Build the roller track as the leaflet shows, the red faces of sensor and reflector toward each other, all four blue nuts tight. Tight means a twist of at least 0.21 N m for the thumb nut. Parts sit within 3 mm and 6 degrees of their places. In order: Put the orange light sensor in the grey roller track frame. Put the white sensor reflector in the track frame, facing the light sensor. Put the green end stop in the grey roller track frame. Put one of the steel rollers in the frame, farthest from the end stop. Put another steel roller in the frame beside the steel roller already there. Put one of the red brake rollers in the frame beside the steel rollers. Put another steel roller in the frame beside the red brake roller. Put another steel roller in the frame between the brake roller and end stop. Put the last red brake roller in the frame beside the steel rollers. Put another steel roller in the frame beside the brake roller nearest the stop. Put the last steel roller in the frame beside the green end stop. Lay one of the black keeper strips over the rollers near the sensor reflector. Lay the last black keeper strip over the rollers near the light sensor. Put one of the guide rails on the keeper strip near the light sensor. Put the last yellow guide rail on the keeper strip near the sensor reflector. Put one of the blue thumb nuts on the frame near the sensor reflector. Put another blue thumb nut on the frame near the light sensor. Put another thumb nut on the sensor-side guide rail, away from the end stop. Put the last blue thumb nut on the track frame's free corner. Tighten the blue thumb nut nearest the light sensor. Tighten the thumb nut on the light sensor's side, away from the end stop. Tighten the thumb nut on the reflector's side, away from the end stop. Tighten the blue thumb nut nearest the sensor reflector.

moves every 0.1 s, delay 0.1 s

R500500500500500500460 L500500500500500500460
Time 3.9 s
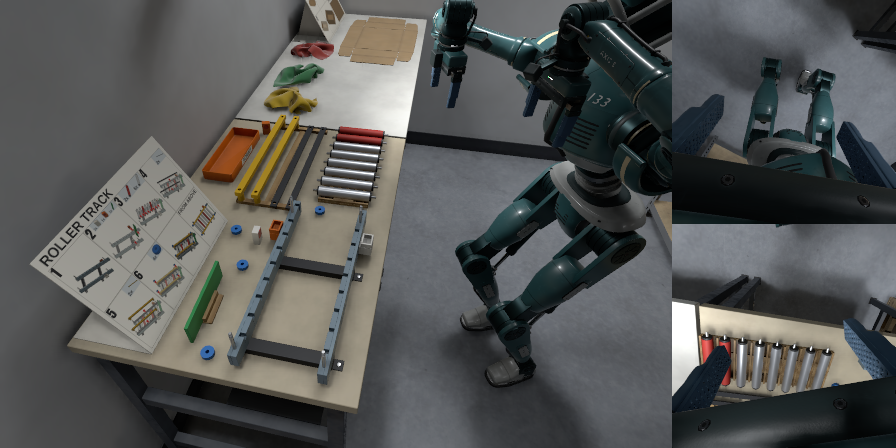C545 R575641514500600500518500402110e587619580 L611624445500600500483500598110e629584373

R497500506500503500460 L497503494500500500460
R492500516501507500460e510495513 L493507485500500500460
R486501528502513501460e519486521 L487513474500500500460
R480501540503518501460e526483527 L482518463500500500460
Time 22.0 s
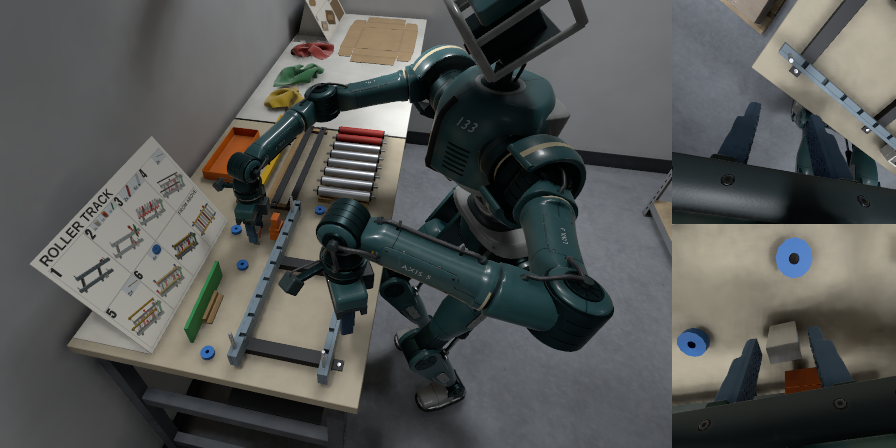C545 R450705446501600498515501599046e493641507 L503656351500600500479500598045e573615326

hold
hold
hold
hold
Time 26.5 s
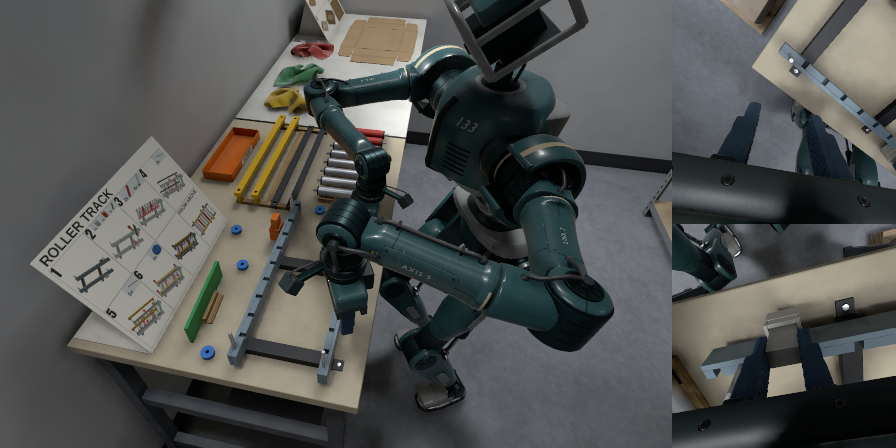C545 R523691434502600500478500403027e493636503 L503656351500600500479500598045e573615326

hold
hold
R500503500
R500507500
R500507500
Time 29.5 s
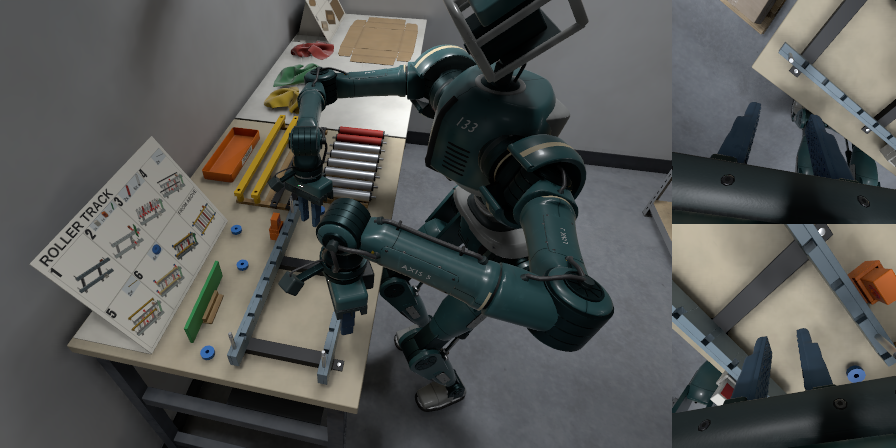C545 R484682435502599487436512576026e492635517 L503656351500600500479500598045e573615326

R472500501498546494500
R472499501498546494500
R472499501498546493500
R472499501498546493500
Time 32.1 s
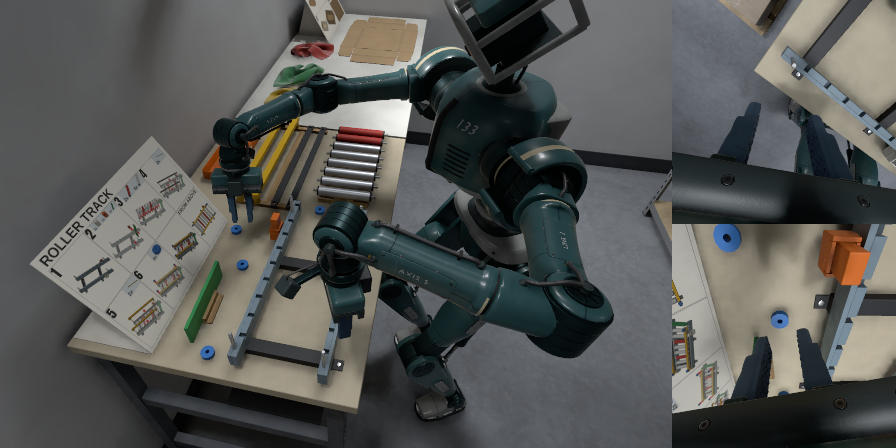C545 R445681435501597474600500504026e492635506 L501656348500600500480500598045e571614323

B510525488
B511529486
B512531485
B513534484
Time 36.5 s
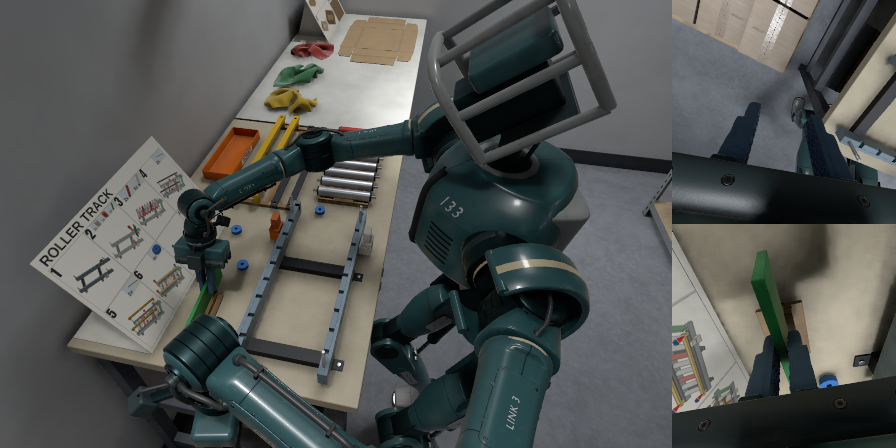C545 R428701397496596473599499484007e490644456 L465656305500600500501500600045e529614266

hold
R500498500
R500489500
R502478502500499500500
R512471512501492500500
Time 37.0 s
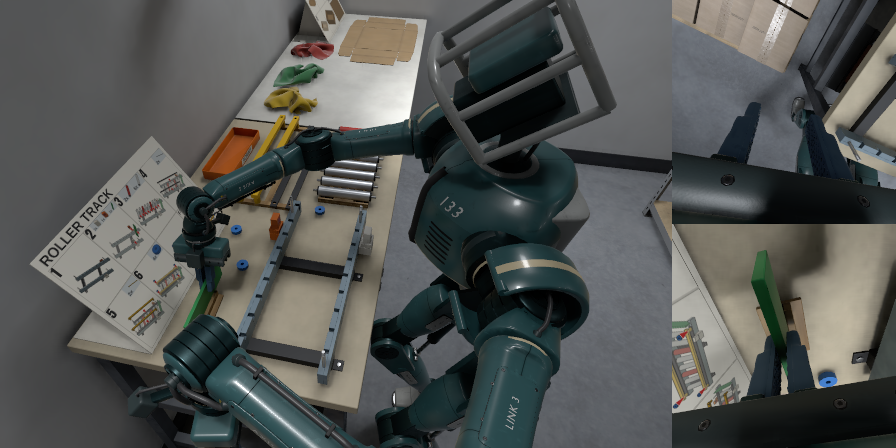C545 R428698397496596473599499484007e490643457 L465656305500600500501500600045e529615266

R524469524503484500500
R533471534503478501500
R539474539503474500500
R540477541503473499500
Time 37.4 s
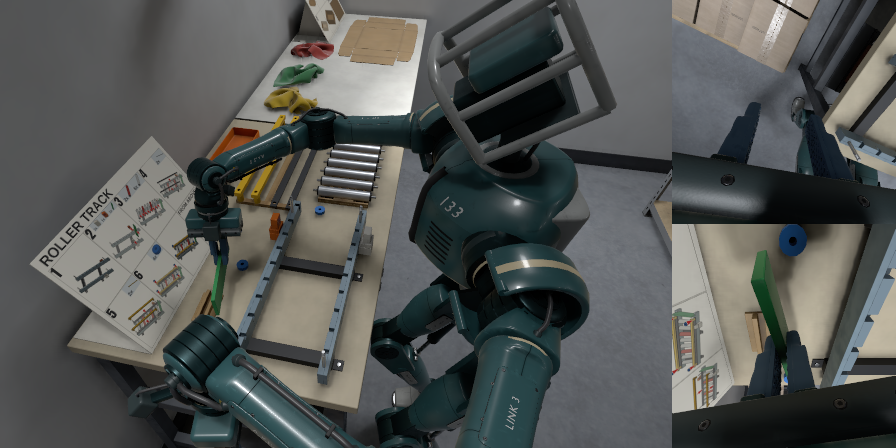C545 R441684411502597477599502514007e493637475 L465656305500600500501500600045e529615266

R541478542502472499500
R541479541502472499500
R542478542501472499500
R542478542501472498500
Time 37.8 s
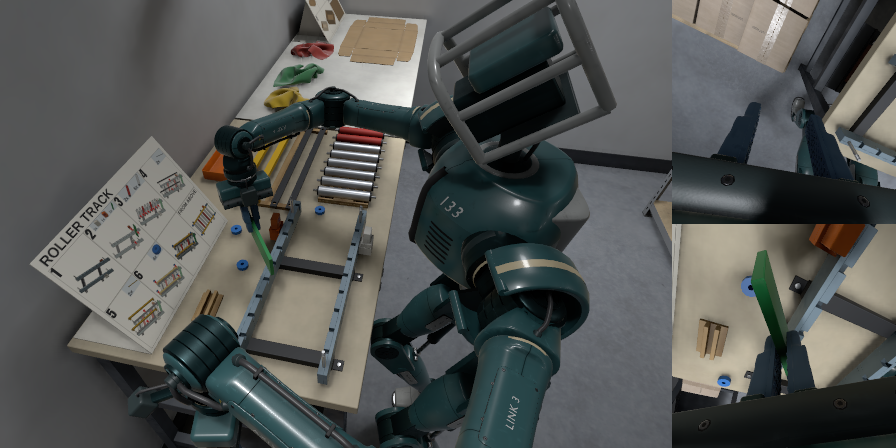C545 R459675428509598483585501553007e502634493 L465656305500600500501500600045e529615266

R541478543500472498500
R541478542500472498500
R541479542499472497500e531487531
R542486543499471496500e535488530
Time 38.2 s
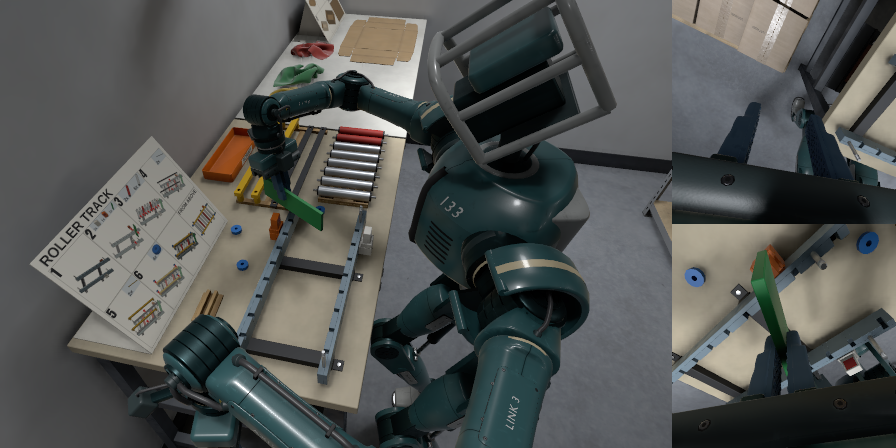C545 R474667444516598488561500580007e512631504 L465656305500600500501500600045e529615266

R541496543498472496500e538495528
R534516535498477497500e537503524
R525534526498483497500
R514537514499490498500
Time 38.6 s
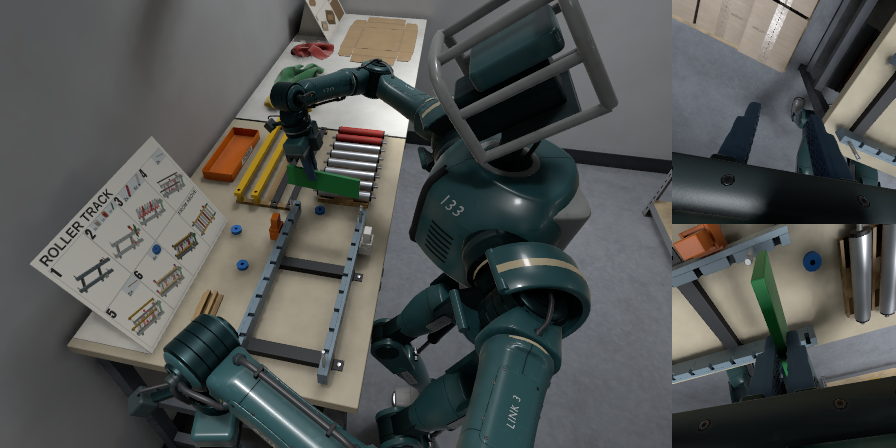C545 R490669460523597493528500596007e528629516 L465656305500600500501500600045e529614266

R506532507500496499500
R502522502
R501515501
R500509500
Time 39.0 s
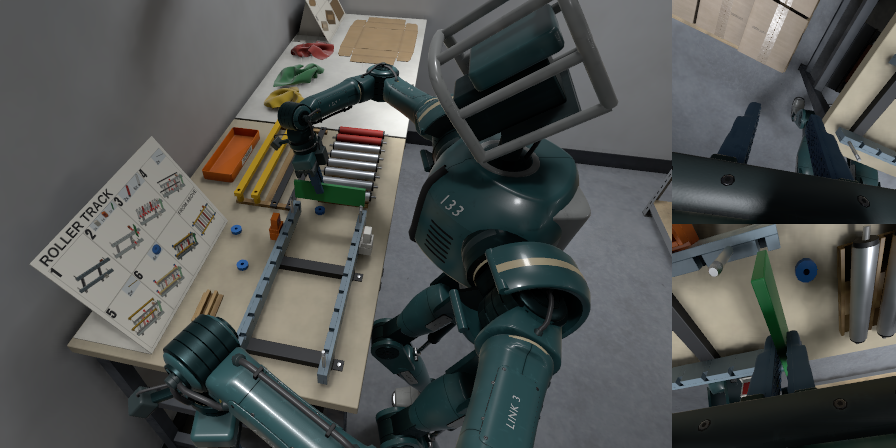C545 R493682463525597494522500598007e533633518 L465656305500600500501500600045e529614266

R500505500
hold
hold
hold
R499504499500499498500
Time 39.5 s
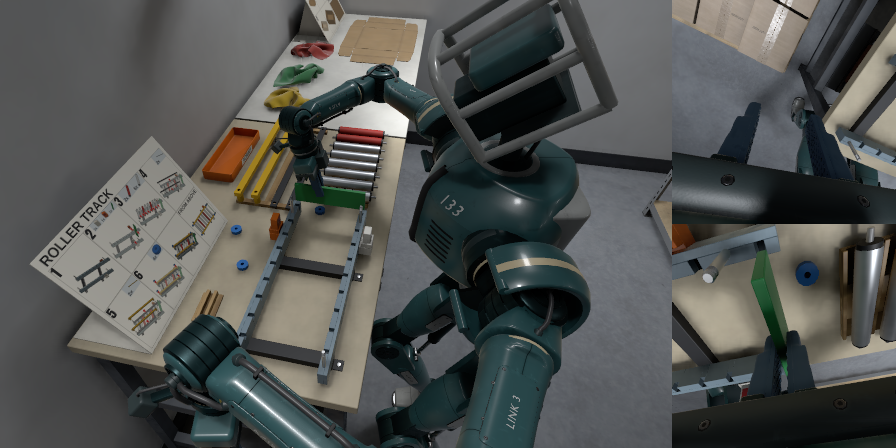C545 R493683463525597494522500598007e533633518 L465656305500600500501500600045e529614266

R498508498500499497500
R498508498
R499506499499500499500
R500504500
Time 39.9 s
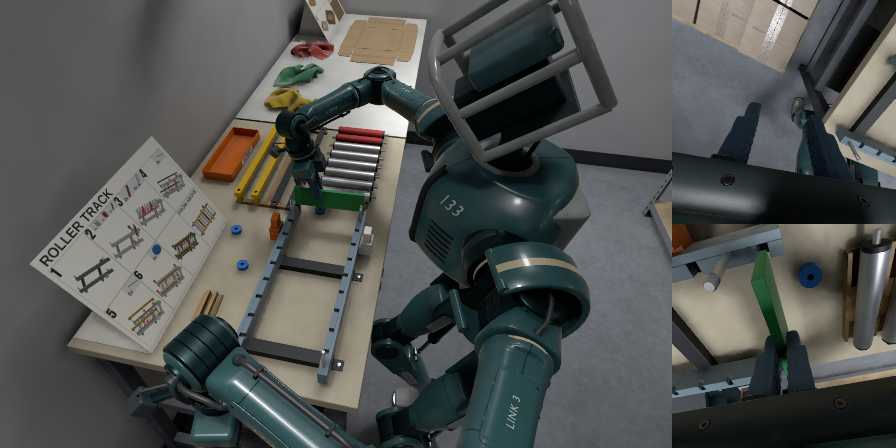C545 R492686462528596494521500598007e531635517 L465656305500600500501500600045e529614266

R500503500
R500502501
R500502502
R500502503
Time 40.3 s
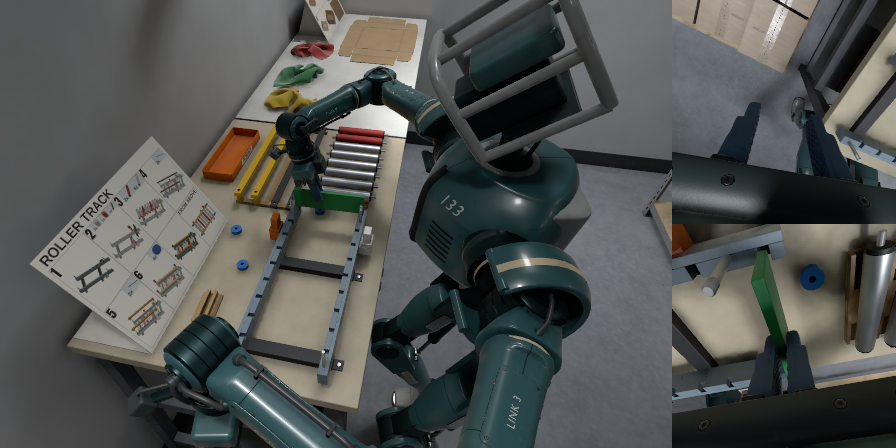C545 R492687462527596493521501598007e532635517 L465656305500600500501500600045e529614266

R500503504
R499503503
R498502501501500499500
R498502500502500501500
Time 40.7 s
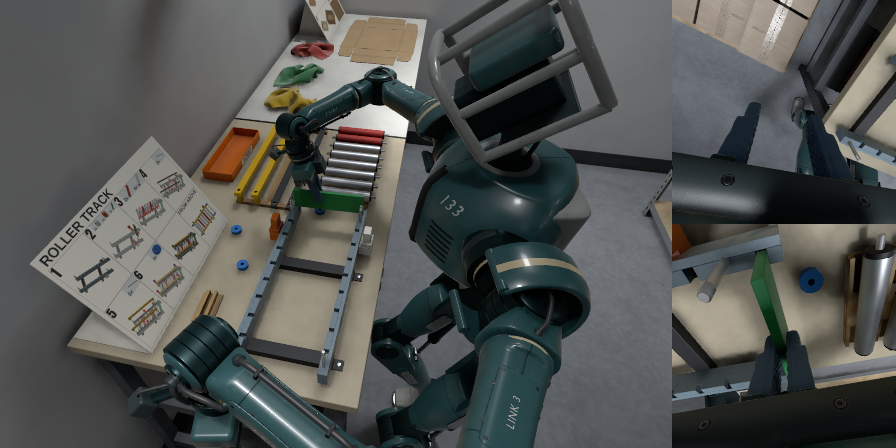C545 R491688463528596493521501598007e531635517 L465656305500600500501500600045e529614266

hold
hold
R499501499500501501500
hold
R499501499500502502500
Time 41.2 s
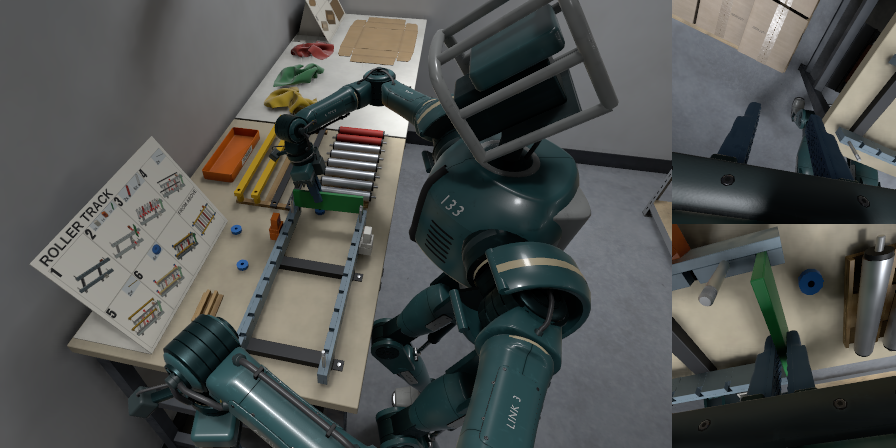C545 R491688463528596494521500598007e531635517 L465656305500600500501500600045e529614266

R499501499500502502500
R499501499500502502500
R500502499
R501501500500499501500
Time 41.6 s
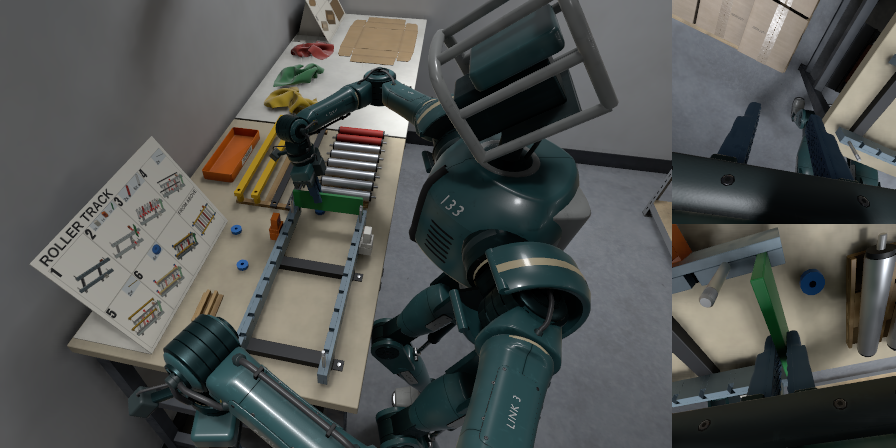C545 R491688463526596494523500597007e532635517 L465656305500600500501500600045e529614266

R501502500
R501502501500499500500
hold
hold
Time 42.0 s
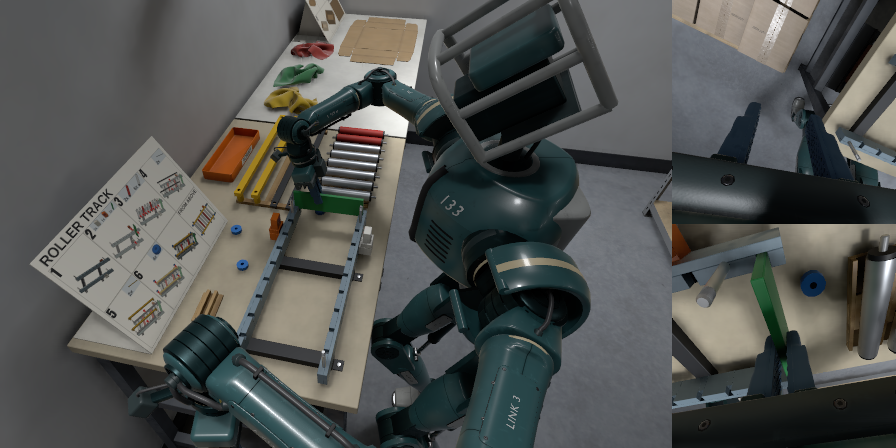C545 R492689463525597494522500598007e532635517 L465656305500600500501500600045e529614266

hold
R500504500
R500508500
R500508500
R500506500500499500500
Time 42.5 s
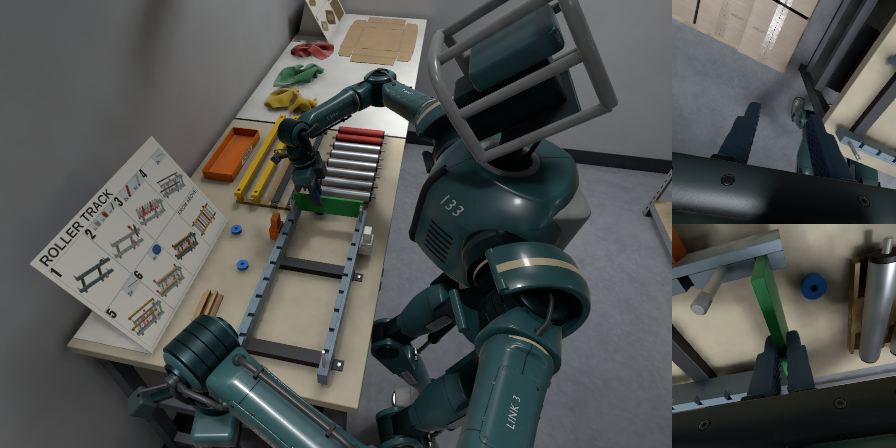C545 R492691463526596494522500598007e532636517 L465656305500600500501500600045e529614266

hold
hold
hold
R501502501500500499515
R501502501500500499513
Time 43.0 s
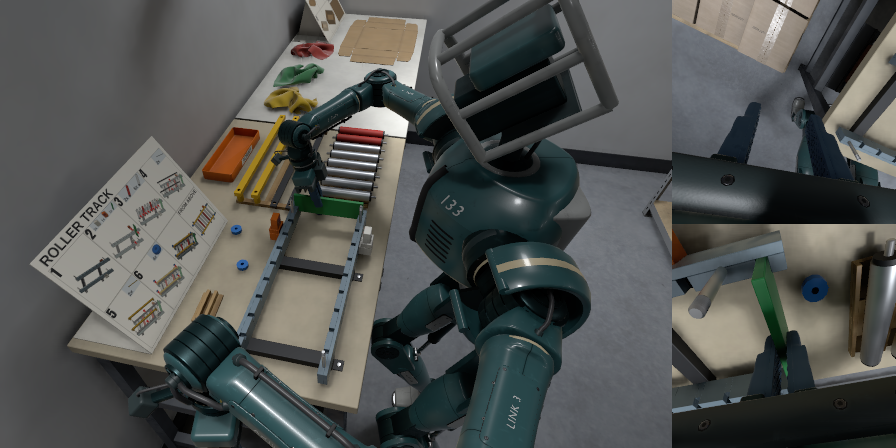C545 R491692463525597494521500598007e532636517 L465656305500600500501500600045e529614266

hold
hold
R500493499
R500482499
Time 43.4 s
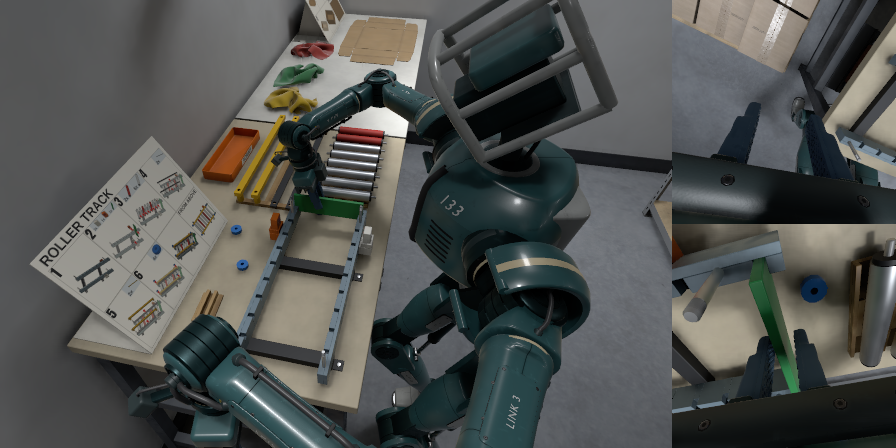C545 R492693463525597494521500598020e532636517 L465656305500600500501500600045e529614266

R503478510500500500517
R510483528500500501500
R515495543500499502500
R519509554502499502500
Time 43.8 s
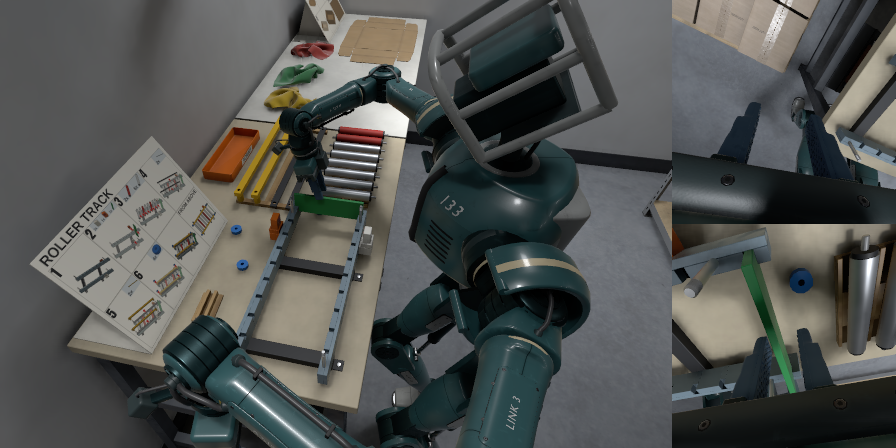C545 R494685470524597494521501598037e542632521 L465657305500600500501500600045e529614266

R517518547501499503500
R512519533501500502500
R507517521501500501500
R503514510
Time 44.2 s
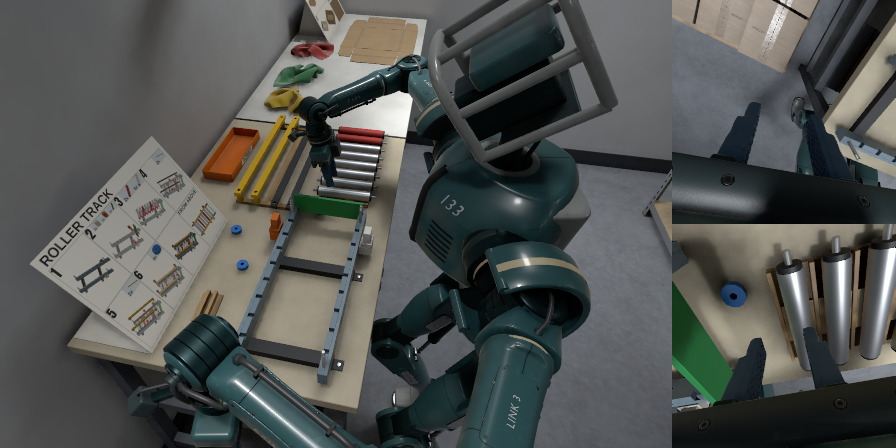C545 R500691486521598495520500598037e554629524 L465656305500600500501500600045e529614266

R501511504
R500507500
R500504499
hold
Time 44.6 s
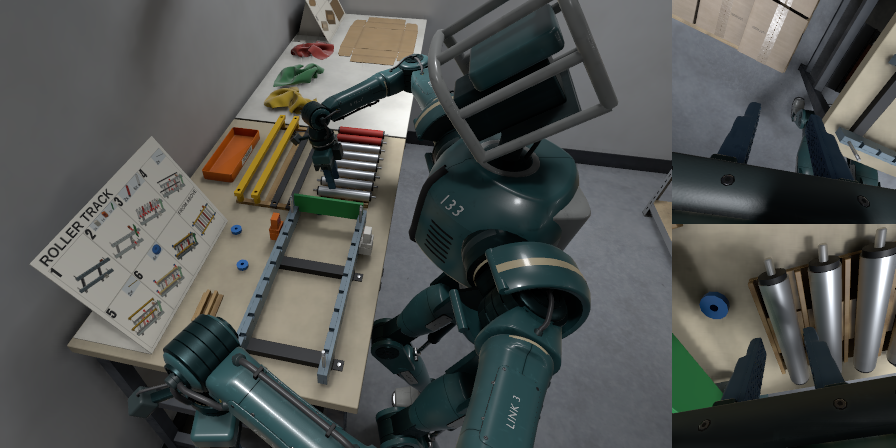C545 R501696489521598496520500598037e556629525 L465656305500600500501500600045e529614266

hold
hold
R501506501
R502512503500500501500
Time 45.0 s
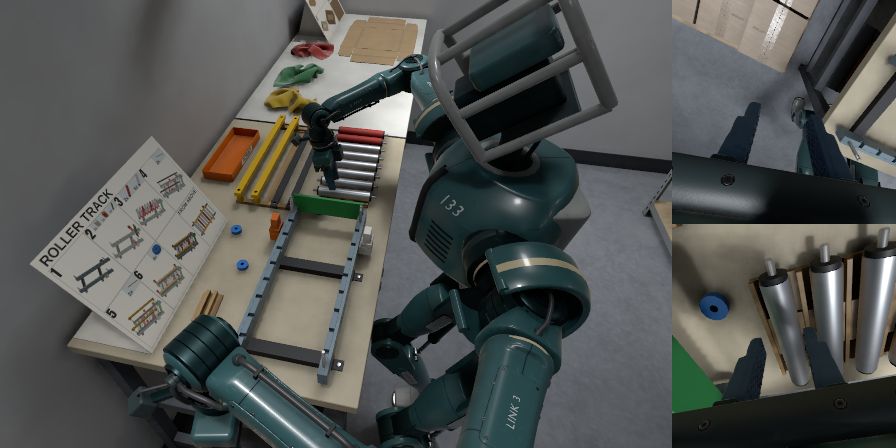C545 R501696489521598496520500598037e556629525 L465656305500600500501500600045e529614266

R503516503
R503516501
R503514499
R501510499
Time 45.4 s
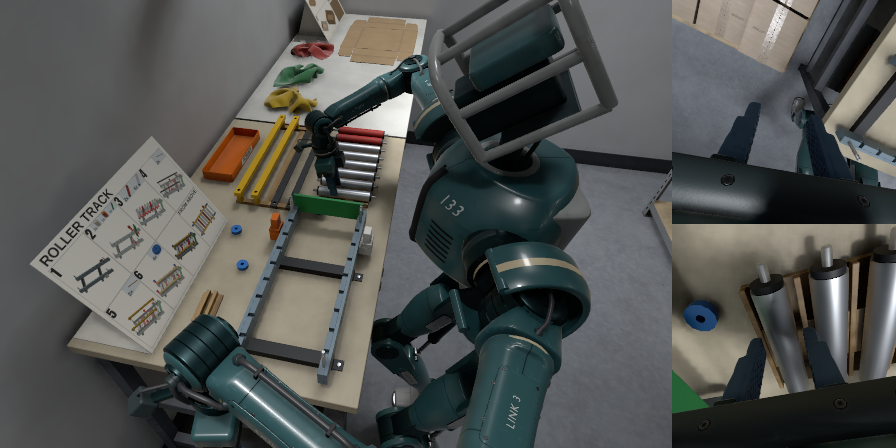C545 R502703489520598495520500598037e556630525 L465656305500600500501500600045e529614266

R501506500
R501504500500499500481
hold
R500501500500500500500
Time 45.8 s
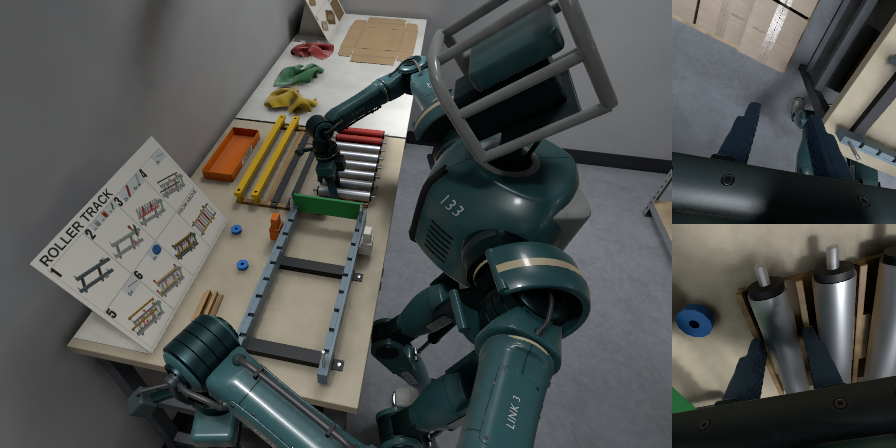C545 R503706489520598496519500598031e556630525 L465656305500600500501500600045e529614266

hold
R500498500
R500489500
R500475499
R499460496
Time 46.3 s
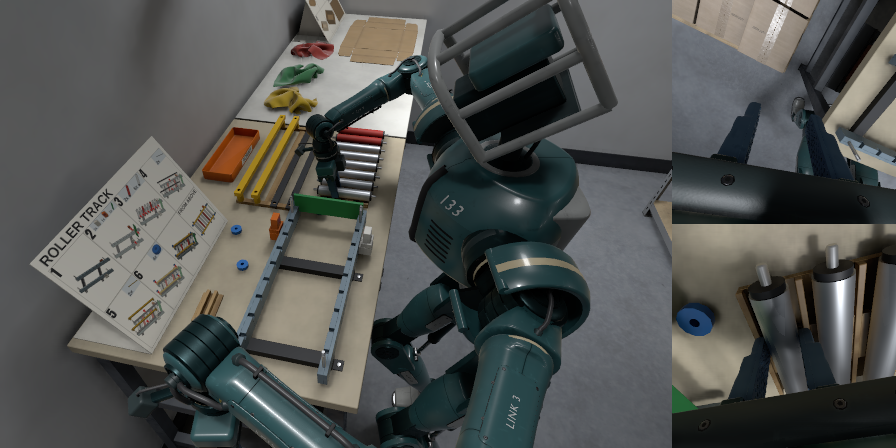C545 R503704489520598496520500598029e556630525 L465656305500600500501500600045e529614266

R498450493
R496445485
R493447474
R489459460
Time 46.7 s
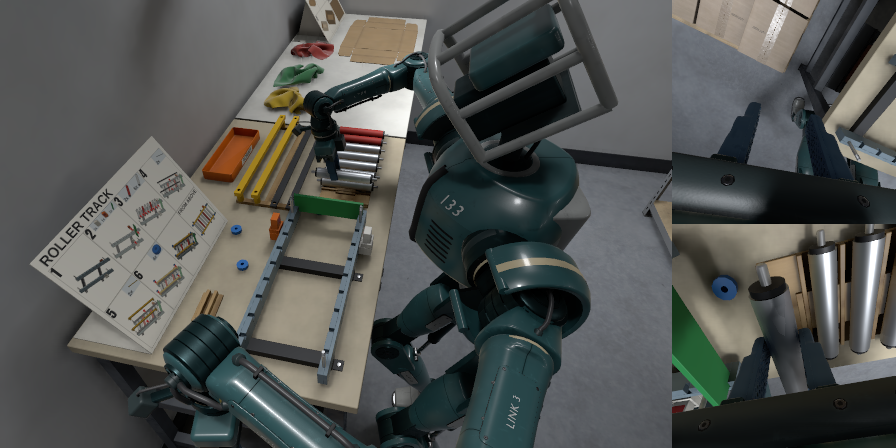C545 R502684486519598496520500598029e557628525 L465656305500600500501500600045e529614266

R486475449e454503489 Le501500500
R485491442
R485501440500501500500
R485507439
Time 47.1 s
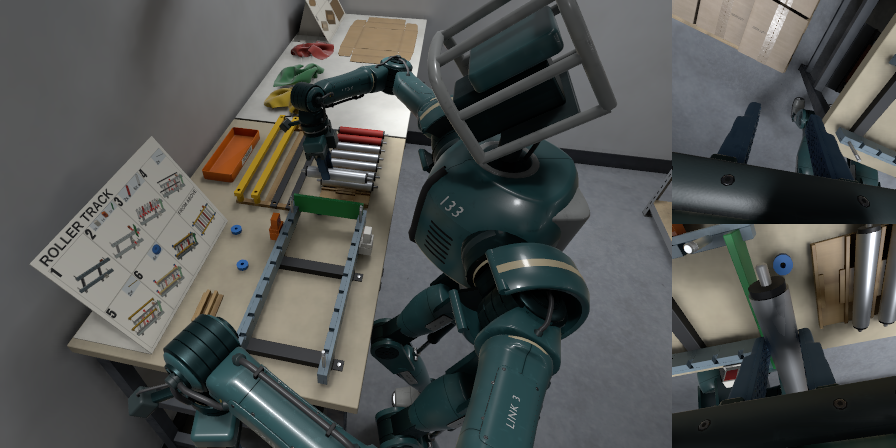C545 R496672463520598497520499598029e532631518 L465656305500600500501500600045e529614266

R484508440
R484508440
R484507440e454505458
R484507439e457501454
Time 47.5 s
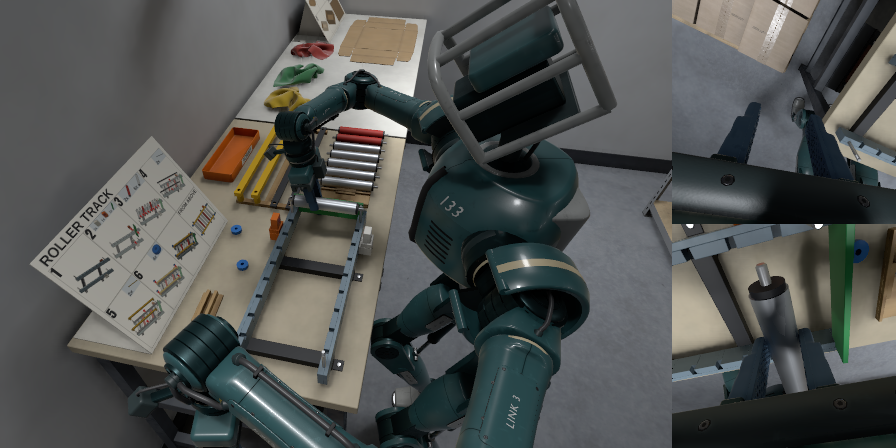C545 R490675440520598496520500598029e515634507 L465656305500600500501500600045e529614266

R484507440
R484507440500500501500
R484507440
R484508440
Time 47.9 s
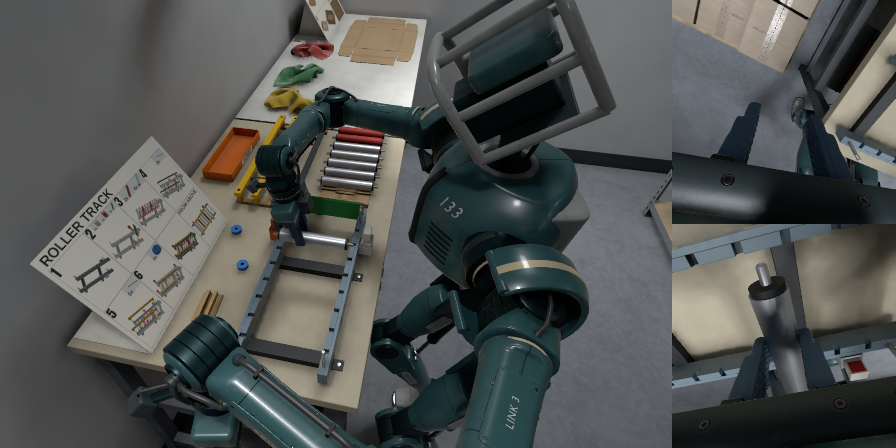C545 R483678414520598496520500598029e498635486 L465656305500600500501500600045e529614266

R484507441
R484507441500501501500
R484508441
R484509443
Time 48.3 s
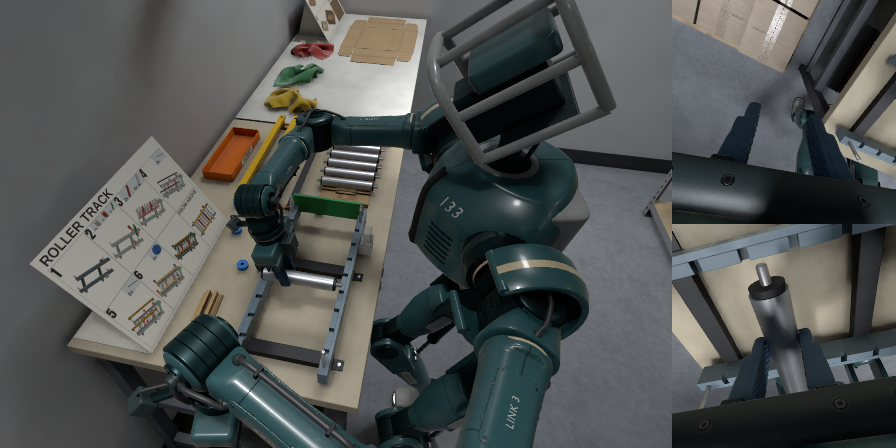C545 R476682388520598497521499598029e489635461 L465656305500600500501500600045e529614266

R485510448
R488511460
R491512472
R494512485
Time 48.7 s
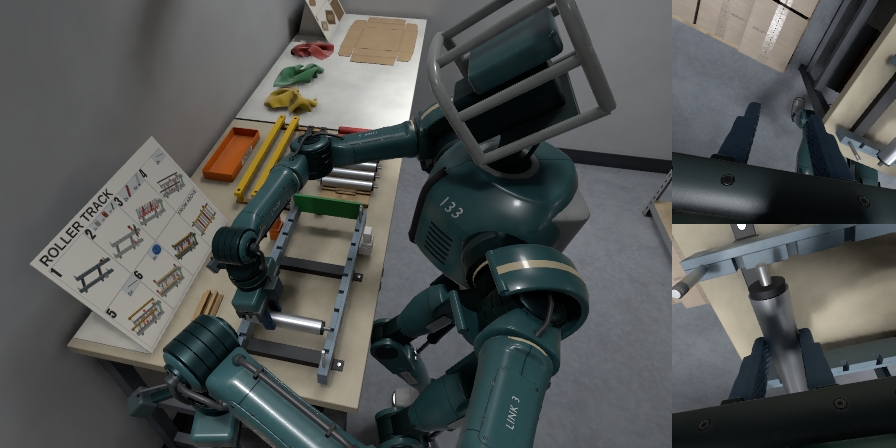C545 R470687365520598497521499598029e489636434 L465656305500600500501500600045e529614266

R497510494
R498507499
R499505501
hold
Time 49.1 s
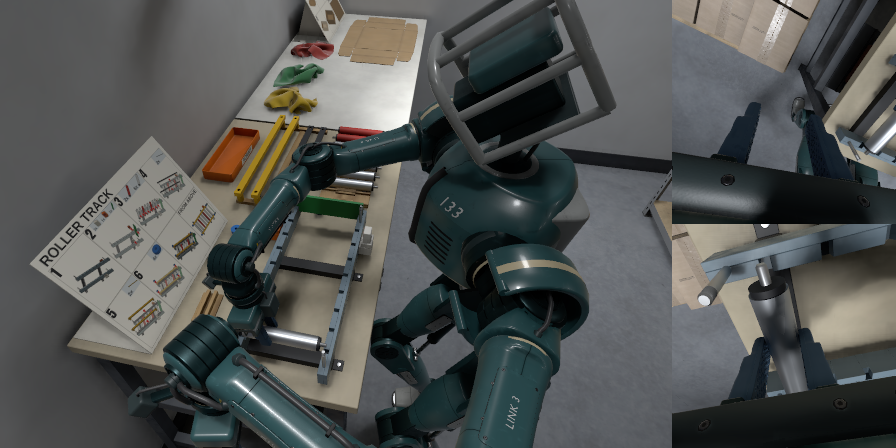C545 R469690362520598496521500598029e490637432 L465656305500600500501500600045e529614266

hold
hold
hold
R501504499
R503509499500500499500
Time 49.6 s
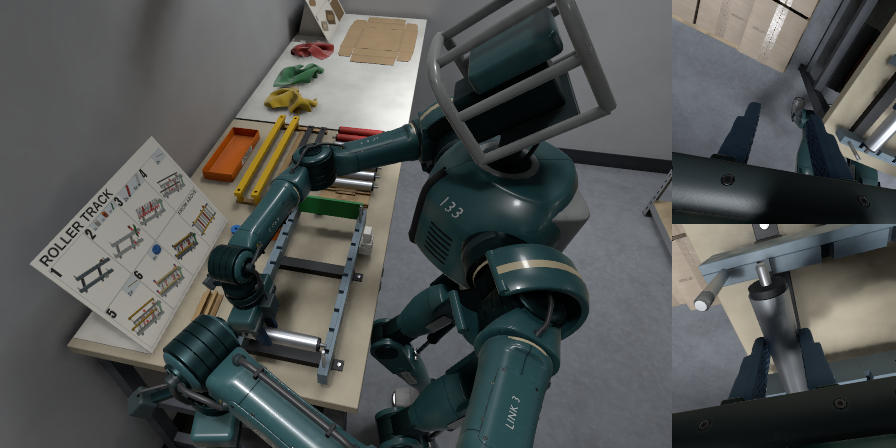C545 R469692362520598496521500598029e490638432 L465656305500600500501500600045e529614266

R503511499
R501510500
R500509500
R500509500
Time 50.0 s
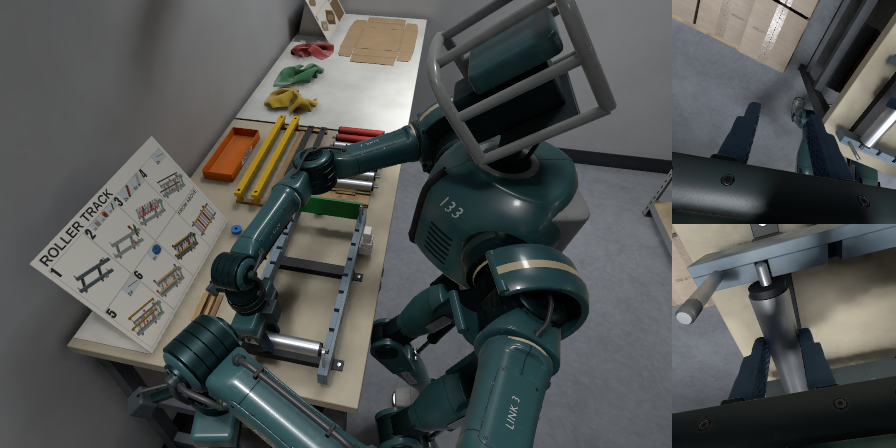C545 R470696362521598496521500598029e490640432 L465656305500600500501500600045e529614266

R500507500
R500504500
R500502500
hold
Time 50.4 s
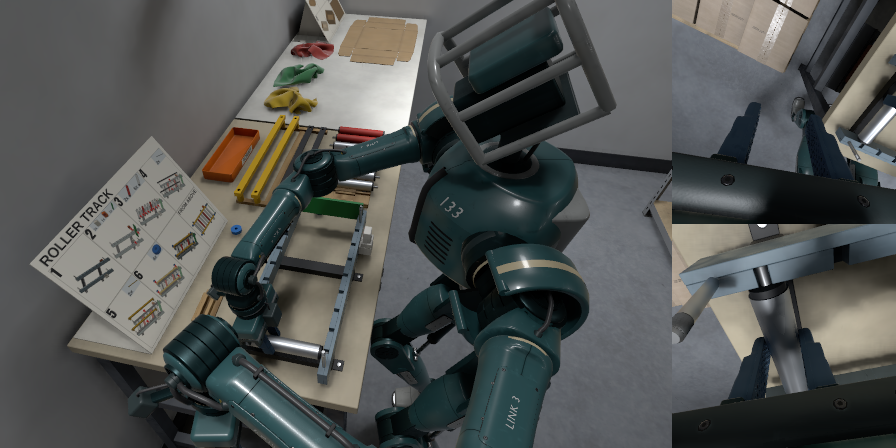C545 R470698362521598496521500598029e491641431 L465656305500600500501500600045e529614266

hold
R500501500500500500514
R500501500500500500508
hold
hold
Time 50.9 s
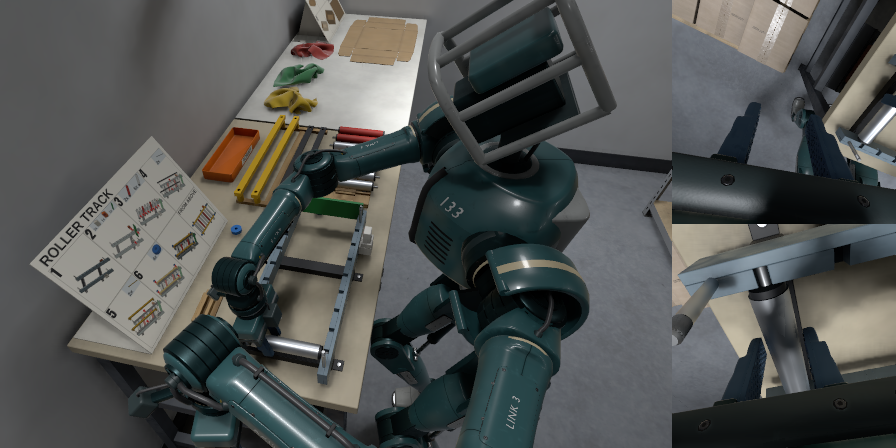C545 R470699362521598496521500598037e491642431 L465656305500600500501500600045e529614266

R500494500
R500483501
R503476512
R507477530
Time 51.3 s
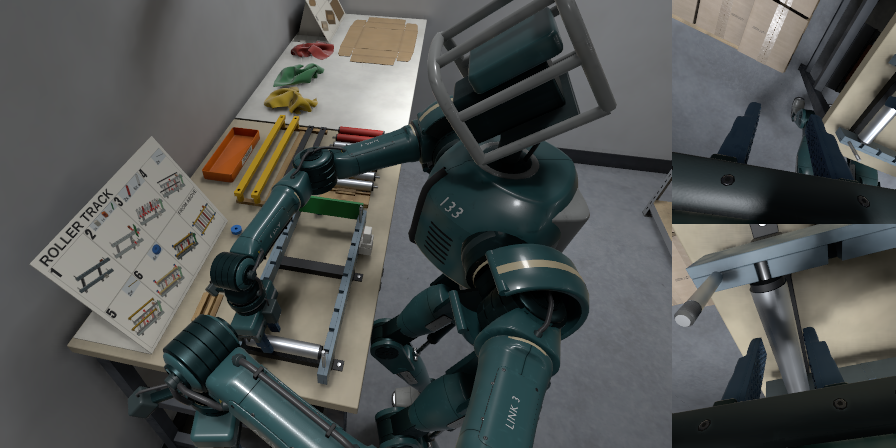C545 R470694362521598496521500598037e490640432 L465656305500600500501500600045e529614266

R511481547
R513488556
R514492560
R514494560
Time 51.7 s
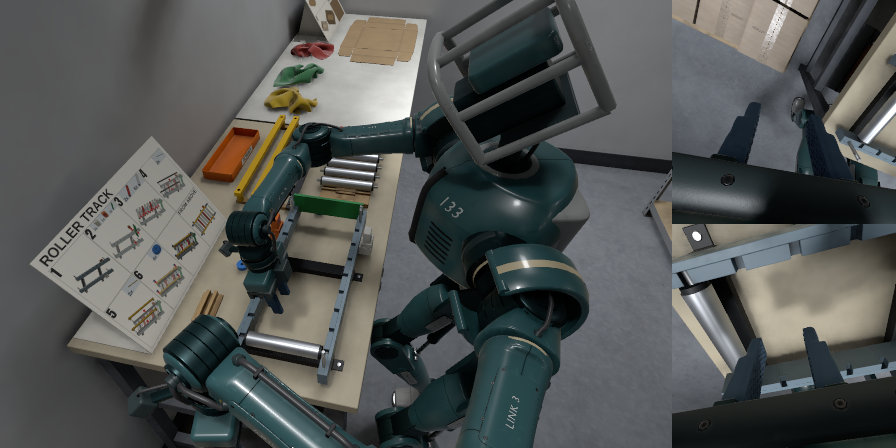C545 R475687383520598496521500598037e488637452 L465656305500600500501500600045e529614266

R515495560
R515495561
R515495562500500499500
R515495562
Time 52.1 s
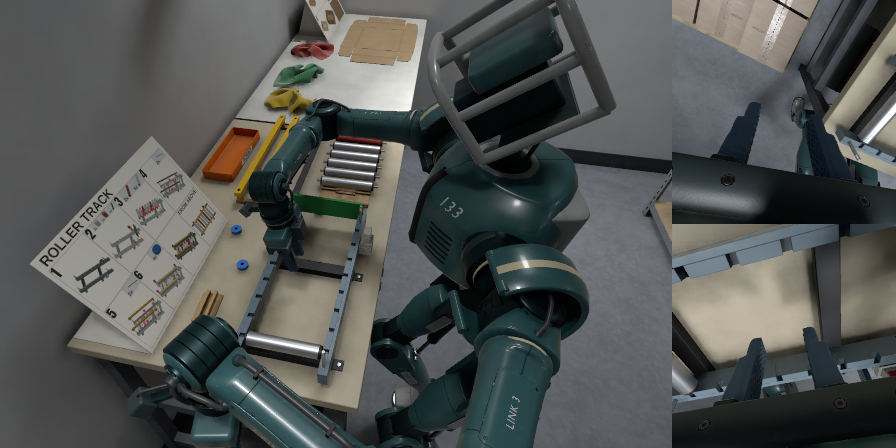C545 R481685409520598496521500598037e495637478 L465656305500600500501500600045e529614266

R514495561
R514495561
R515496561
R515496561500500499500
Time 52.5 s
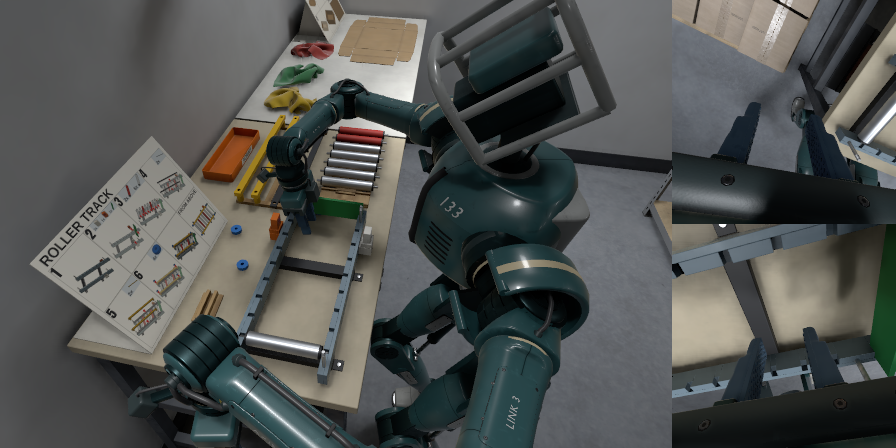C545 R488682438520598496521500598037e514635506 L465656305500600500501500600045e529614266

R515495562
R514495561500499499500
R514495561
R515495560
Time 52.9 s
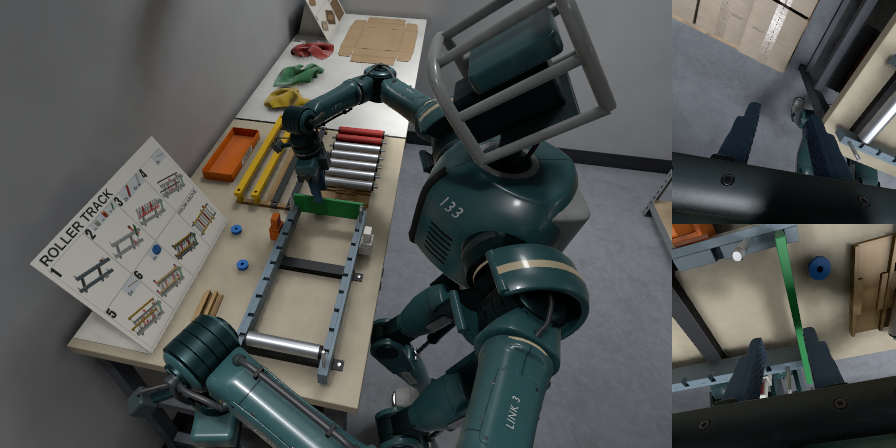C545 R494680465520598495521500598037e536632520 L465656305500600500501500600045e529614266

R515496562
R515499562
R514508557
R512521549
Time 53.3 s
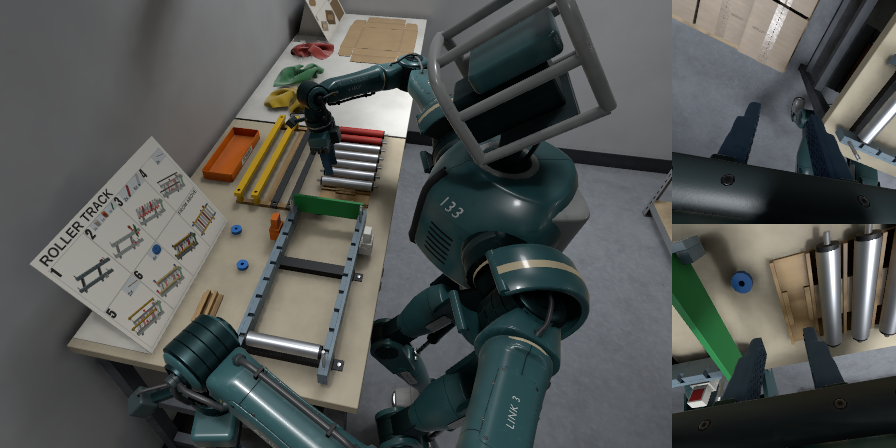C545 R501680490520598495521500598037e557628525 L465656305500600500501500600045e529614266

R509529537
R505530521
R502525509
R500517503
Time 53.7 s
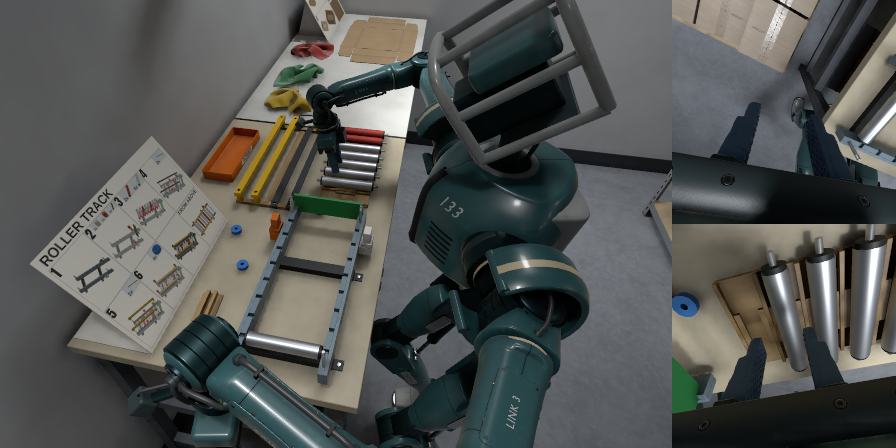C545 R503692501521598496521500598037e563627525 L465656305500600500501500600045e529614266

R500511500
R500507500
hold
R500501500
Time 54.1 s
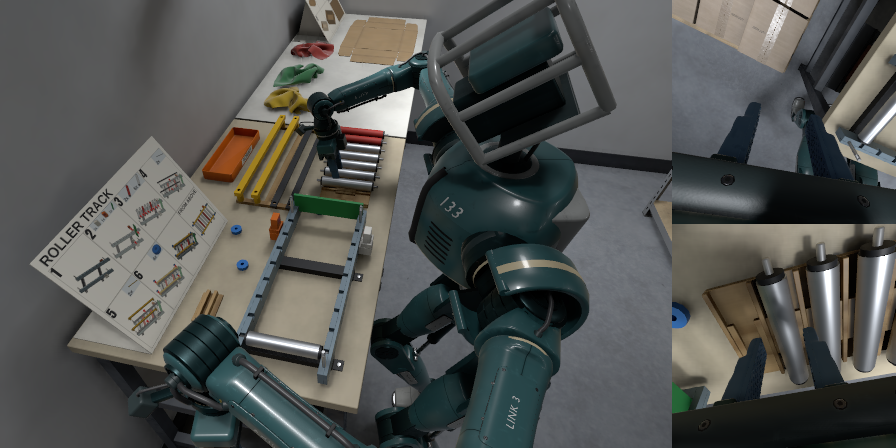C545 R503696501521598496521500598037e562628525 L465656305500600500501500600045e529614266

hold
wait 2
R500507500
R501515500500499501500
R502518500
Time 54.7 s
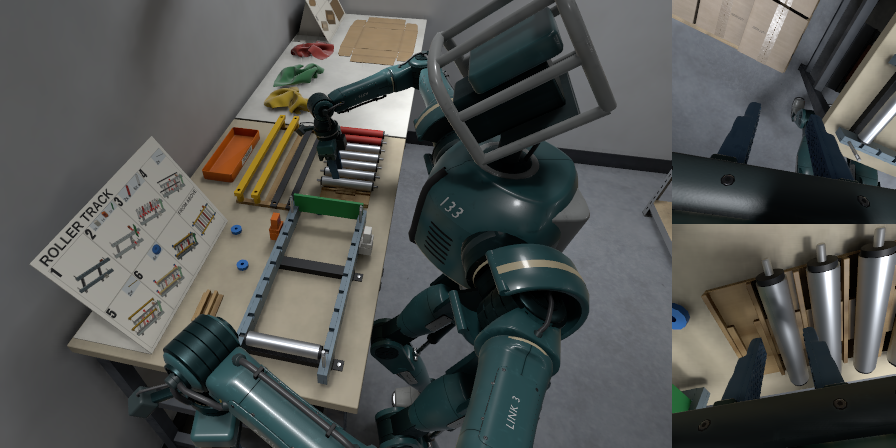C545 R503697501521598496521500598037e562628525 L465656305500600500501500600045e529614266

R503516500
R502513500
R502509500
R501506500
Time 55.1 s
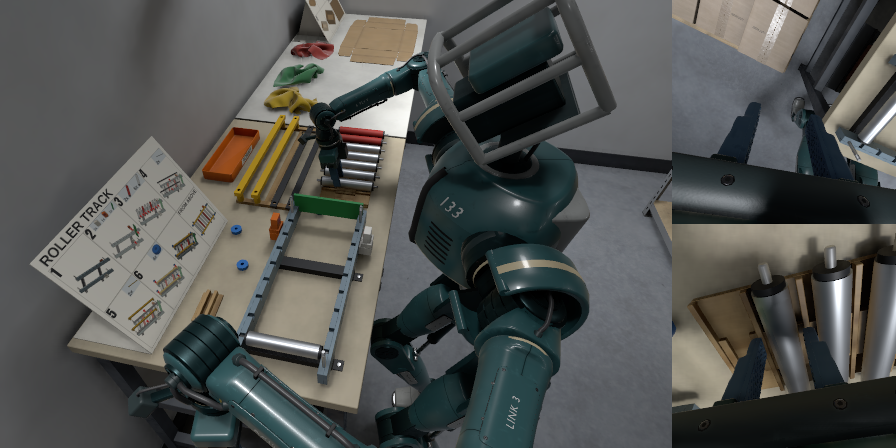C545 R504704501520598496520500598037e562628525 L465656305500600500501500600045e529614266

R501504500500500500481
hold
hold
hold
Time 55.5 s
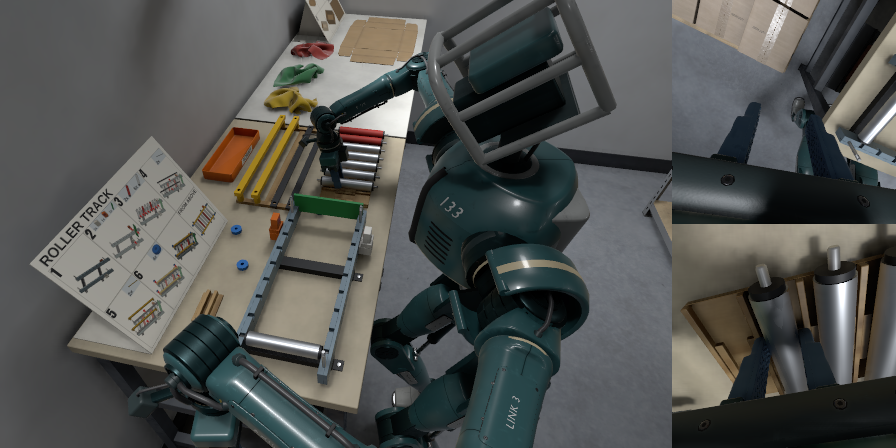C545 R505706501520598496520500598029e562628525 L465656305500600500501500600045e529614266

R500498500
R500488500
R500475499
R499460496
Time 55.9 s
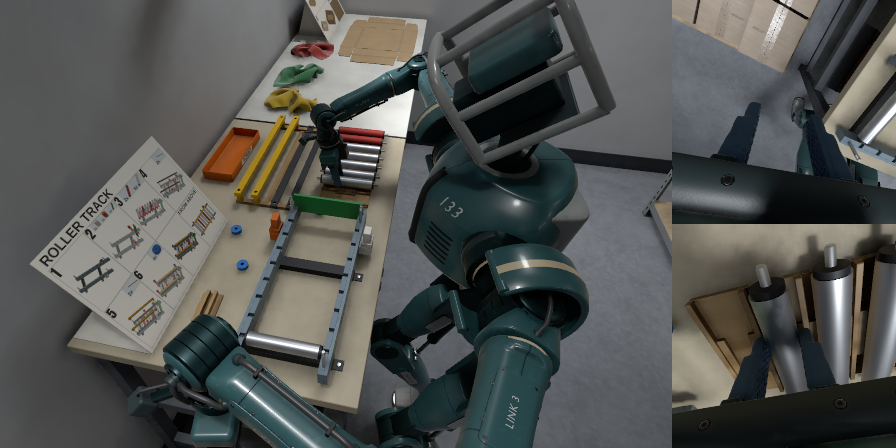C545 R505702501520598496520500598029e562628525 L465656305500600500501500600045e529614266

R498449492
R496445484
R493446474
R490459460499500499500
